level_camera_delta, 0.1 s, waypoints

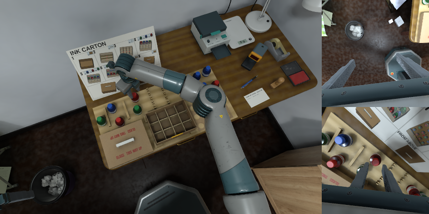R -129 882 381, 0 100 0, 62 0 79, 41. L -490 694 -106, 0 100 0, 88 0 48, 128. Base. Camera 993, 1 95 32, 100 -1 0

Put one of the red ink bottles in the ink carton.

R500529499 L501500500500500500500 B500500500
